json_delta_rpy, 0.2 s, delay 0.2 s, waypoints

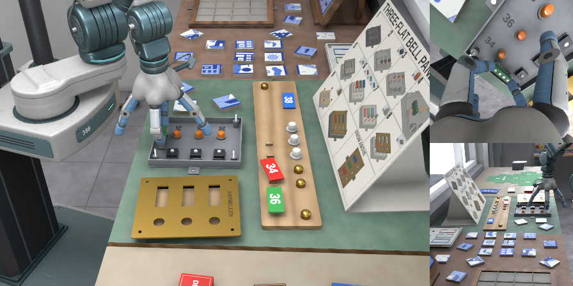R 367 6 41, 1 1 -100, 30 -95 0, 42, tips 0 -30 156, 102 0 154, 0 31 157, -98 0 156. Base. Camera 851 -860 725, -31 74 -59, 93 36 -3

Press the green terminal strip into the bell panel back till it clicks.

{"arm": {"position": {"x": -1.3, "y": -0.9, "z": -7.9}, "rotation": {"roll": -0.2, "pitch": 0.2, "yaw": 0.0}, "grip": 0.17, "thumb": {"thumb_x": 0.0, "thumb_y": 12.4, "thumb_z": -4.9}, "index": {"index_x": -1.2, "index_y": 0.0, "index_z": 0.6}, "middle": {"middle_x": 0.0, "middle_y": -20.6, "middle_z": -8.7}, "ring": {"ring_x": 0.3, "ring_y": 0.0, "ring_z": 0.1}}, "base": {"forward": 0.7, "left": 0.0, "turn_left": 0.0}}
